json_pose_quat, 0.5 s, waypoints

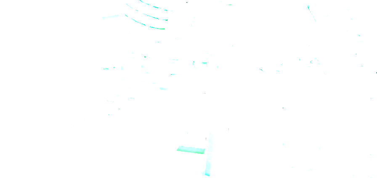R 431 -89 179, 0 0 -100, 0 -100 0, 128. L 356 305 147, 0 0 -100, 99 13 0, 20. Base. Camera -231 837 403, 73 -58 -36, -62 -79 1
{"right": {"position": [0.431, -0.089, 0.179], "rotation": [0.000, -1.000, 0.000, 0.001], "gripper": 0.128}, "left": {"position": [0.356, 0.305, 0.147], "rotation": [0.001, -0.661, -0.750, 0.001], "gripper": 0.020}, "base": [0.000, 0.000, 0.000]}

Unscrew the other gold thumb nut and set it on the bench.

{"left": {"position": [0.421, 0.306, 0.126], "rotation": [-0.001, -0.806, -0.592, 0.001], "gripper": 0.012}}
